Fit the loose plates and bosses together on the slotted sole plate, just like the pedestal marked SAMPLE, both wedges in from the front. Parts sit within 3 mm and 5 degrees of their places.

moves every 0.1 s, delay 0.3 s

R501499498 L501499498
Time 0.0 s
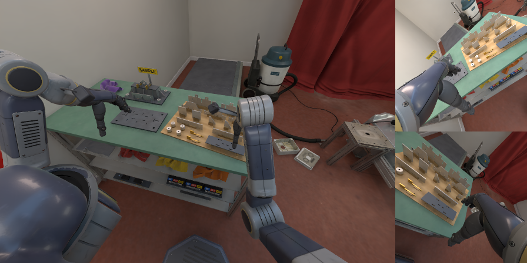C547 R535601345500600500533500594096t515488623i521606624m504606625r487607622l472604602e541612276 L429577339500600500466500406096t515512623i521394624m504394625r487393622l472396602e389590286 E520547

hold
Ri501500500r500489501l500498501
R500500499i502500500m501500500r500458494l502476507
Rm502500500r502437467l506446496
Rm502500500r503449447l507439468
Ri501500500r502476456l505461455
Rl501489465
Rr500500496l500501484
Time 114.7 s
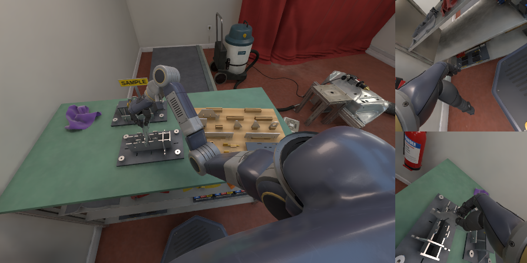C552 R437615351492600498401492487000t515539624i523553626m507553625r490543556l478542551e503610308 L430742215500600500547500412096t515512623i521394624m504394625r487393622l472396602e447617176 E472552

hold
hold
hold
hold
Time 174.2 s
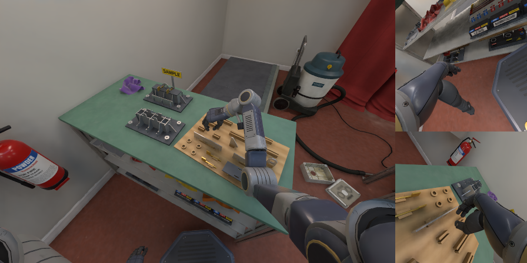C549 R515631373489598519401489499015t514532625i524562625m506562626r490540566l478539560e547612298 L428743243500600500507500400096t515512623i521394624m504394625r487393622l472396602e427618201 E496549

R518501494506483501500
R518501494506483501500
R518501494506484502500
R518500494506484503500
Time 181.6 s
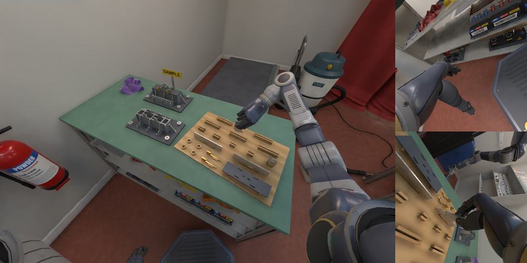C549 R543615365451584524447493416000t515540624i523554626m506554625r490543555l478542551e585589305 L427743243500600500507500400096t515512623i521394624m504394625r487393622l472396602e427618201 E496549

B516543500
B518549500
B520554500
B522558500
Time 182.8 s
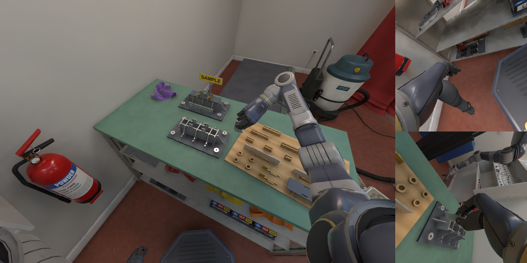C549 R543615364452584523447493416000t515540624i523554626m506554625r490543555l478542551e585589305 L428743243500600500507500400096t515512623i521394624m504394625r487393622l472396602e428618201 E496549

B516544500
Rt501521491i498489495m500489495 B514537501
B511530500
B508522500
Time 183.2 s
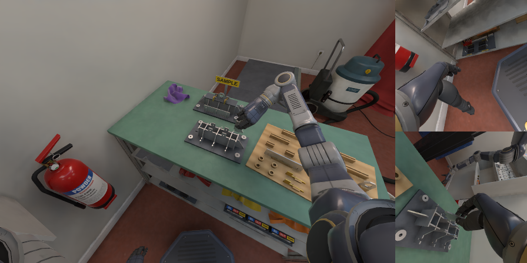C549 R543615364452584523447493416000t515540624i523554626m506554625r490543555l478542551e586589304 L428744243500600500507500400096t515512623i521394624m504394625r487393622l472396602e428618201 E496549

B505513500
hold
hold
hold
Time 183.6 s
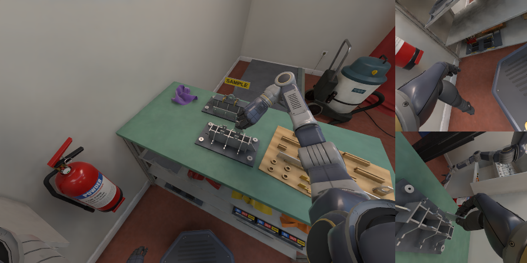C549 R544615364452585523447493416000t515540624i524553625m508554626r490543555l478542551e587589304 L428744243500600500506500400096t515512623i521394624m504394625r487393622l472396602e429618201 E496549

hold
hold
hold
hold
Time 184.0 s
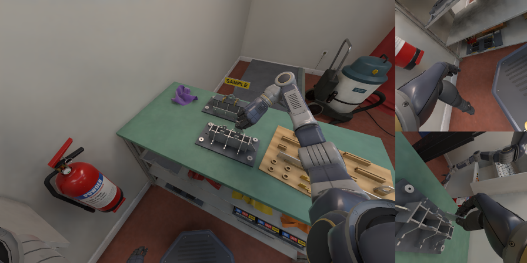C549 R543615364451584523447493416000t515540624i524553625m508554626r490543555l478542551e584589305 L427743243500600500507500400096t515512623i521394624m504394625r487393622l472396602e427618201 E496549

hold
hold
E491500
E468499
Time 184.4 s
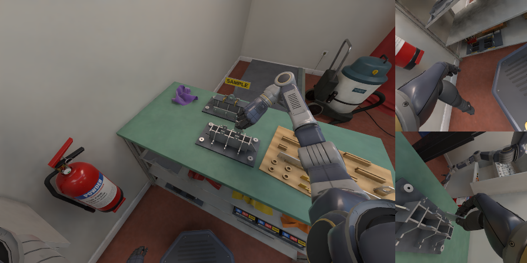C549 R543615364452584523447493416000t515540624i524553625m508554626r490543555l478542551e585589305 L428743243500600500507500400096t515512623i521394624m504394625r487393622l472396602e427618201 E496549

E436498
E406497
E387497
E386497
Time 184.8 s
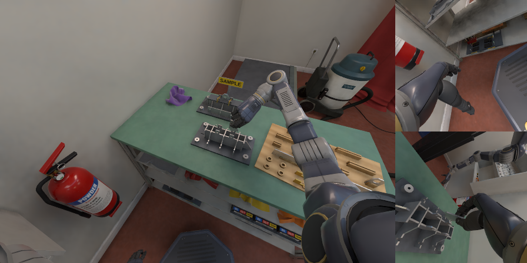C549 R533615368450584520453493412000t515540624i524553625m508554626r490543555l478542551e579589311 L427743238500600500514500401096t515512623i521394624m504394625r487393622l472396602e430618196 E492549

Rt502522491i498491496m497488494 E403497
E435498
hold
hold
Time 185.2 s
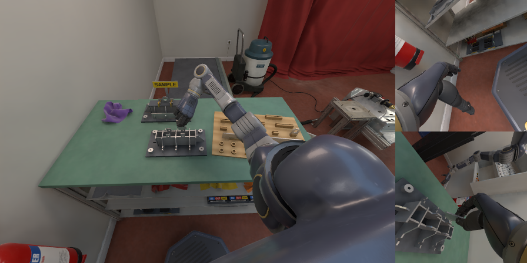C548 R468615369446584495499493400000t515540624i524553625m508554626r490543555l478542551e534589340 L432744205500600500558500418096t515512623i521394624m504394625r487393622l472396602e454618170 E465548

hold
hold
hold
hold
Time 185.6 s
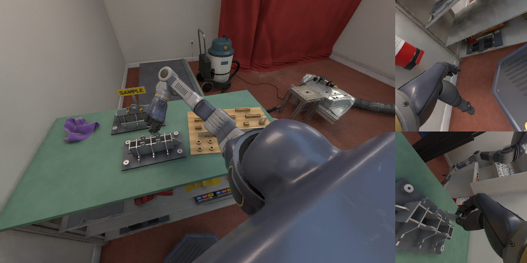C548 R445615363448584486515493401000t515540624i524554625m504553626r490543555l478542551e516589345 L438744195500600500571500429096t515512623i521394624m504394625r487393622l472396602e465618163 E455548

R497499498500508500500e508504499
R493499497500515500500e516508498
R492499496500517500500e516511495
R492499496500517500500
R492500496500518500500
R492500496500518501500
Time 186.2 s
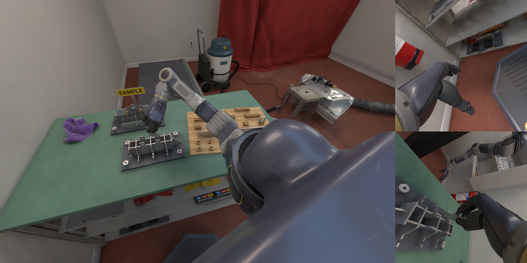C548 R443615362447584492504493400000t515540624i524554625m504553626r490543555l478542551e520591345 L438744195500600500571500429096t515512623i521394624m504394625r487393622l472396602e465618163 E455548

R491499496500517501500
R491499496500517500500
R491499496500517500500
R492499496500518500500
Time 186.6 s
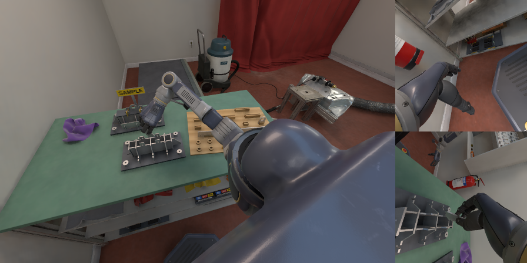C548 R439616362447584508473493404000t515540624i524554625m504553626r490543555l478542551e525600340 L438744195500600500571500429096t515512623i521394624m504394625r487393622l472396602e465618163 E455548

R492499496500518500500t501522491i497489496m501489494
R491499496501517500500
R490499496501517500500
R490500496500517501500
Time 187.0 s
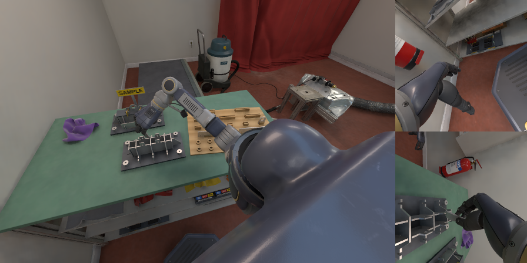C548 R435616361452585522448493415000t515540624i524554625m504553626r490543555l478542551e527605335 L438744195500600500571500429096t515512623i521394624m504394625r487393622l472396602e465618164 E455548

R491500496500517501500
R491499496500517500500
R491499496500517500500
R490499497501518500500
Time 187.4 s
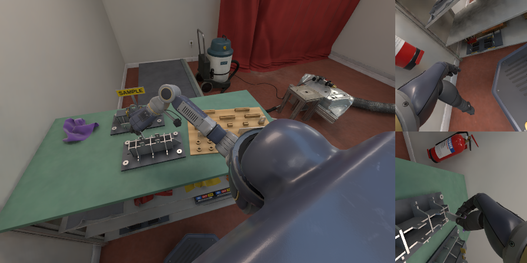C548 R431616360458585533430493429000t514540624i523554625m505553626r490543555l478542551e528608332 L438744195500600500571500429096t515512623i521394624m504394625r487393622l472396602e465618164 E455548

R490499497501518500500
R491499496500517500500
R491500497500517501500
R490500497500517501500
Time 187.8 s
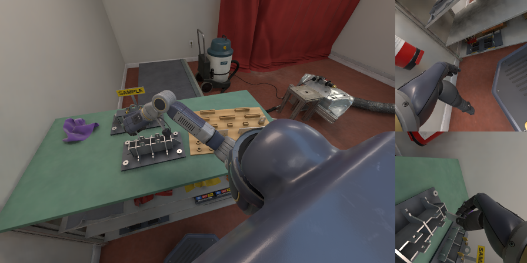C548 R426616360470585544412493454000t514540624i523554626m505553626r490543555l478542551e525612329 L438744195500600500571500429096t515512623i521394624m504394625r487393622l472396602e465618164 E455548

R490499497500518500500
R490499497501518500500
R490499497501517500500
R491499497500517500500
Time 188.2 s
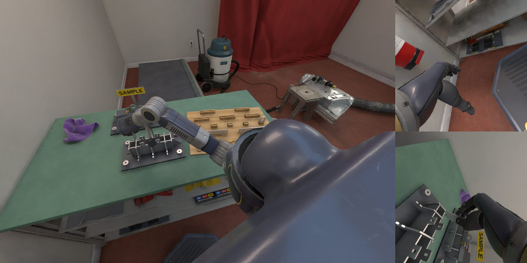C548 R422616359483585550403493479000t514540624i523554626m505553626r490543555l478542551e519613328 L438744195500600500571500429096t515512623i521394624m504394625r487393622l472396602e465618164 E455548

R491499498500518500500
R490499498501518500500
R490499498501517500500
R491500498500517500500
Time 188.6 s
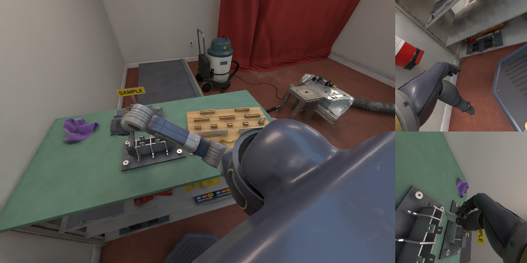C548 R418616358497585553400493506000t514540624i523554626m505553626r490543555l478542551e511612327 L438744195500600500571500429096t515512623i521394624m504394625r487393622l472396602e465618164 E455548

R491500498500517500500
R490500498500517500500e476489500
R490501498501518500500e476488499
R491502498501518500500
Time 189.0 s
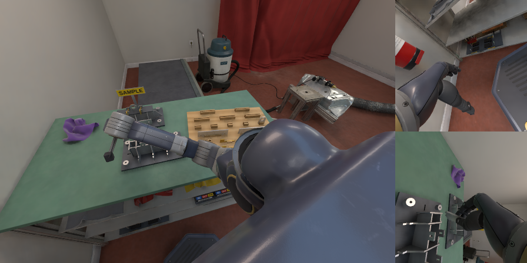C548 R415616358510584553405493529000t514540624i523554626m505553626r490543555l478542551e503610326 L438744195500600500571500429096t515512623i521394624m504394625r487393622l472396602e465618164 E455548

R492502498500517500500
R492503499500517500500
R492504500500517500500
R493505499500517500500
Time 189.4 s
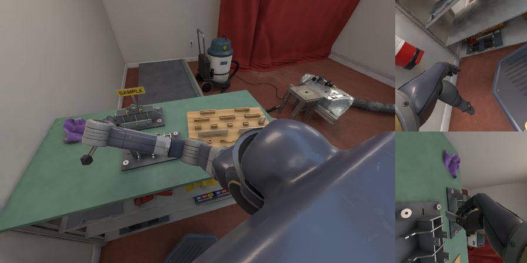C548 R411617357524584548416493554000t514540624i523554626m505553626r490543555l478542551e492605325 L438744195500600500571500429096t515512623i521394624m504394625r487393622l472396602e465618164 E455548

R494506499501517501500
R495506500501517501500
R496506500500517500500
R497507500500517500500
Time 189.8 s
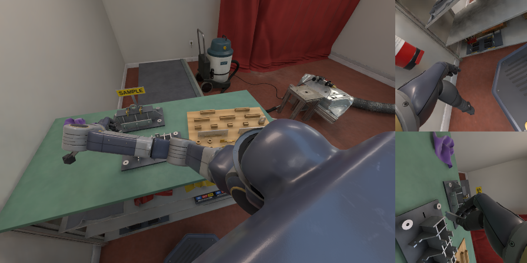C548 R407619356537584539436493577000t514540624i523554626m505553626r490543555l478542551e479598320 L438744195500600500571500429096t515512623i521394624m504394625r487393622l472396602e465618164 E455548

R497509501500517500500
R498513501500516500500
R500526499500509500500t500521491i498489495
R501538499
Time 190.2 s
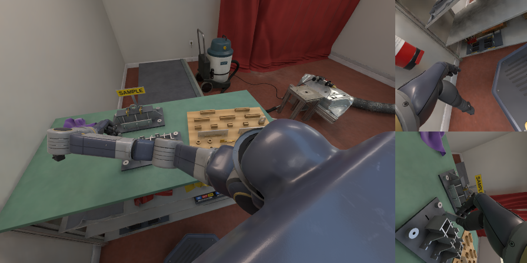C548 R405622356545584529456493589000t514540624i523554626m505553626r490543555l478542551e472593316 L438744195500600500571500429096t515512623i521394624m504394625r487393622l472396602e465618164 E455548

R502537500
R502529500
R502516500500500501500
R501504500
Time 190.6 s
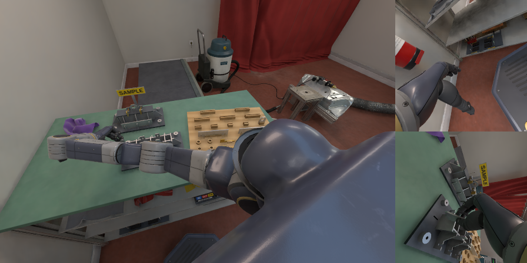C548 R405634356550584522470493595000t514540624i523553625m505553626r490543555l478542551e466590310 L438744195500600500571500429096t515512623i521394624m504394625r487393622l472396602e465618164 E455548

hold
hold
hold
hold
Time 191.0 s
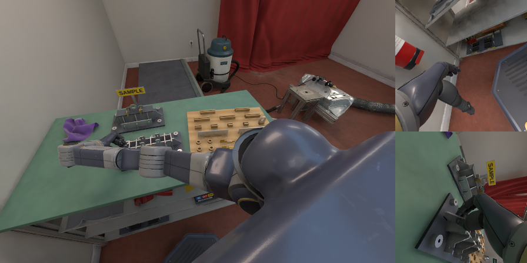C548 R405642356549584522470493595000t514540624i523553625m505553626r490543555l478542551e465591308 L438744195500600500571500429096t515512623i521394624m504394625r487393622l472396602e465618164 E455548

hold
R502499500
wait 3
R502499501
R504500501500499500500
R506501501
R507502501499499499500
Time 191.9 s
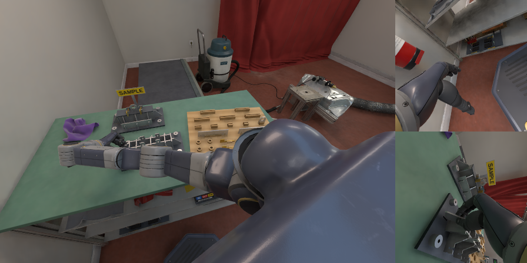C548 R405642356549584522470493595000t514540624i523553625m505553626r490543555l478542551e466591308 L438744195500600500571500429096t515512623i521394624m504394625r487393622l472396602e465618164 E455548

R505503501
R502504500
R501505500
R501505500
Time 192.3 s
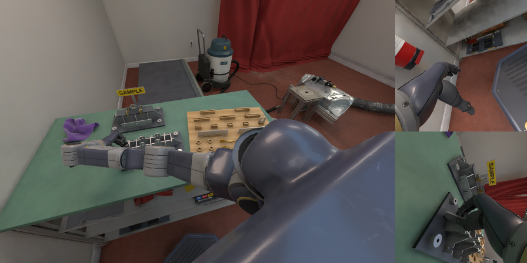C548 R407643357549584522468494595000t514540624i523553625m505553626r490543555l478542551e468594310 L438744195500600500571500429096t515512623i521394624m504394625r487393622l472396602e465618164 E455548

R501504499
R502504499
R502505500
hold
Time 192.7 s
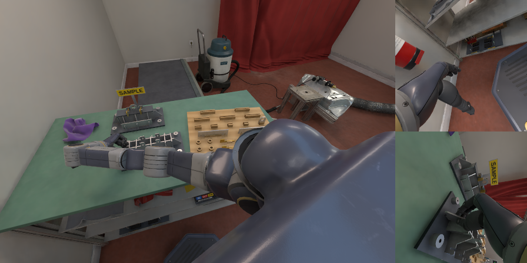C548 R407645357550584522468494595000t514540624i523553625m505553626r490543555l478542551e468594309 L438744195500600500571500429096t515512623i521394624m504394625r487393622l472396602e465618164 E455548

R501501500
hold
hold
Rt501515494i499493497m500492496
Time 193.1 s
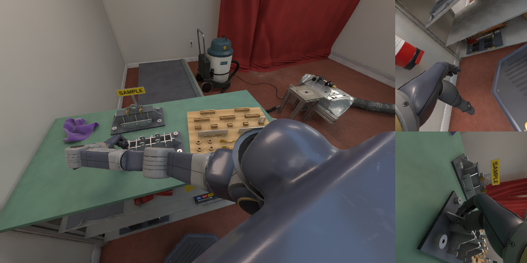C548 R407647357550584522468494595000t514540624i523553625m505553626r490543555l478542551e467594308 L438744195500600500571500429096t515512623i521394624m504394625r487393622l472396602e465618164 E455548

Rt500504499i500498499m500498499
Rt500499500i500501500m500501500
Rt500498500i500502500m500502500
Rt500497500i500503500m500503500
R502500500t500496500i500505500m500505500
Rt501495500i500506500m500506500r500499502l500500503
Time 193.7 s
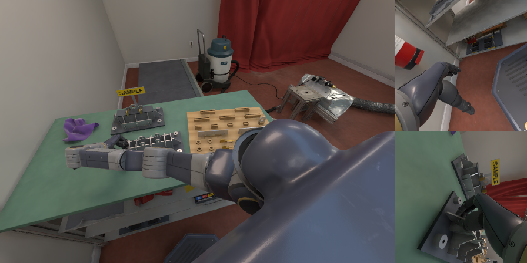C548 R406647357550584522468494595002t514538625i523555625m505554626r490543555l478542551e467593308 L438744195500600500571500429096t515512623i521394624m504394625r487393622l472396602e465618164 E455548

Rm501505500r500498506l501498505
Rr500498504l501498506
Rr500498506l500499503
R501496500r500499505l500500502
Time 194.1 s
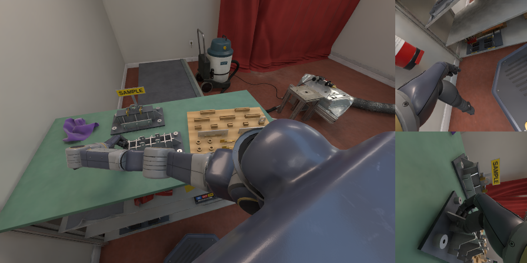C548 R407648357550584522468494595013t514533625i523561625m505561626r490542558l478541554e467594308 L438744195500600500571500429096t515512623i521394624m504394625r487393622l472396602e465618164 E455548

R501483500r500499505l500500502
R501473500r500500502
R502481500r500500501
R502493500l501499501
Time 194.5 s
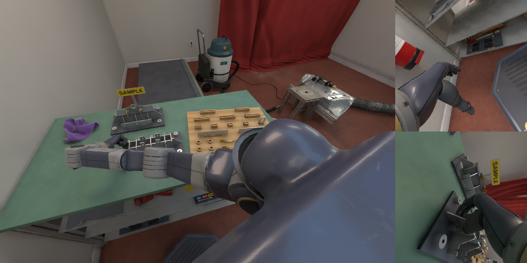C548 R407644357550584522468494595015t515532625i523562625m506562626r490540565l478540558e468594309 L438744195500600500571500429096t515512623i521394624m504394625r487393622l472396602e465618164 E455548

hold
hold
hold
hold
R501497500 L501497500
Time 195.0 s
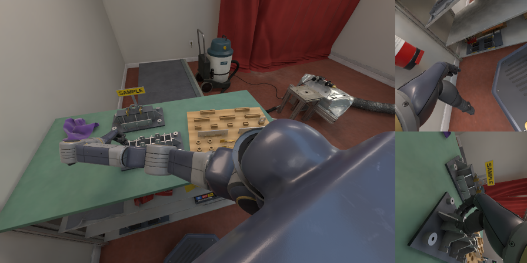C548 R407640357550584522468494595015t515532625i523562625m506562626r490540566l479539559e468593311 L438744195500600500571500429096t515512623i521394624m504394625r487393622l472396602e465618164 E455548

R501491500e500490502 L501491500e500492500
R501483500e500481502 L501484500e499484501
R502477500e500478501 L501478500e501478499
R502475499e500479501 L501475500e503476496
R502476500e500479500 L501476499e502477496
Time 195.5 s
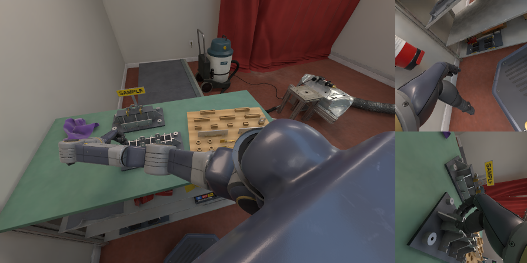C548 R407639357550584522468494595015t515532625i523562625m506562626r490540566l479539559e468591311 L438743195500600500571500429096t515512623i521394624m504394625r487393622l472396602e466617163 E455548

R502478500e499479500 L501478499e500479499
R501480500e499479499 L500480500e499480501
R501481500e499479499 L500481501e499481501
R501480499e500480500 L500481501e499481501
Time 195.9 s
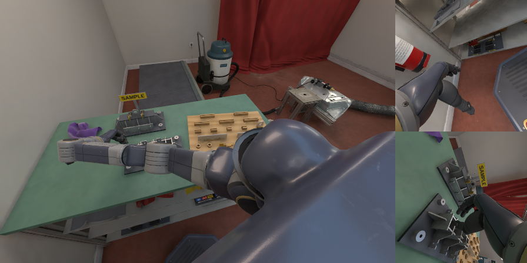C548 R407638357550584522468494595015t515532625i523562625m506562626r490540566l479539559e468591312 L438742195500600500571500429096t515512623i521394624m504394625r487393622l472396602e466616162 E455548

R502483499e500481499 L501484500e498483504
R502491500e499486498 L501491499e496490506
hold
hold
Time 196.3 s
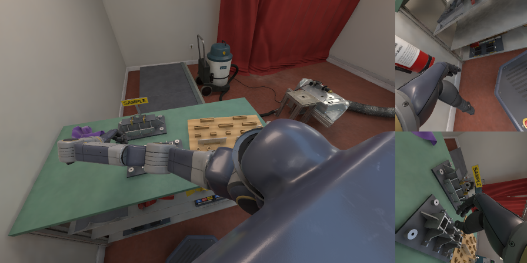C548 R406638357549584522468494595015t515532625i523562625m506562626r490540566l479539559e468592311 L438743195500600500571500429096t515512623i521394624m504394625r487393622l472396602e466616163 E455548

L501499500
hold
hold
R512501503500500501500
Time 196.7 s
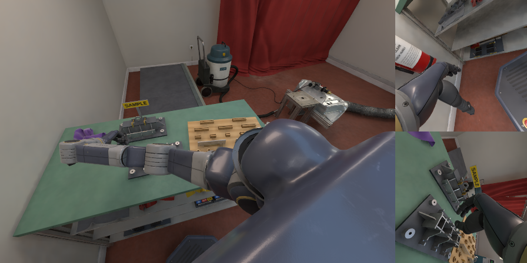C548 R407640357550584522468494595015t515532625i523562625m506562626r490540566l479539559e468593311 L438744195500600500571500429096t515512623i521394624m504394625r487393622l472396602e465618164 E455548

R529505508500501503500
R542508512499502504500
R547509513498502505500
R548509513498502505500
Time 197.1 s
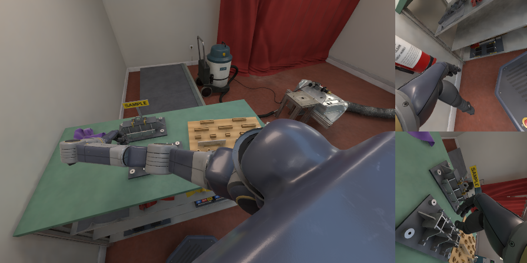C548 R410640358549585522469494595015t515532625i523562625m506562626r490540566l479539559e475599315 L438744195500600500571500429096t515512623i521394624m504394625r487393622l472396602e466618164 E455548

R547508512499502505500
R547508512499502505500
R547509512499502505500e544521495
R547509513499502505500
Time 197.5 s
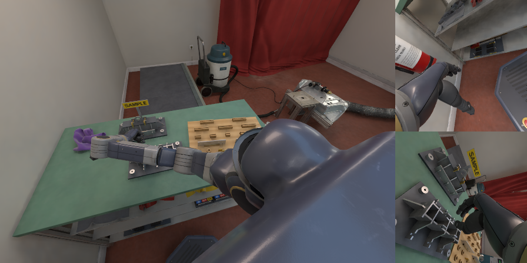C548 R430645363542589518472494596015t515532625i523562625m506562626r490540566l479539559e495613318 L438744195500600500571500429096t515512623i521394624m504394625r487393622l472396602e465618163 E455548

R547509513499502505500
R547509513499502505500
R546508512500502505500
R547508512500502505500
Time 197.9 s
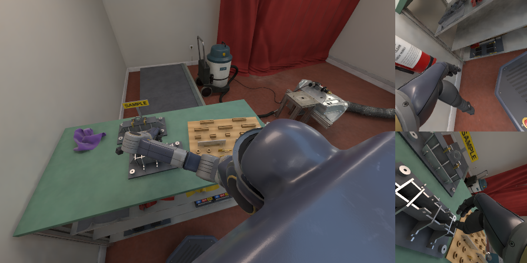C548 R450649369535592516475493597015t515532625i523562625m506562626r490540566l479539559e515622313 L438744195500600500571500429096t515512623i521394624m504394625r487393622l472396602e465618163 E455548

R547509512499502505500
R547509512499502505500
R547509512500502505500
R546509513500502505500
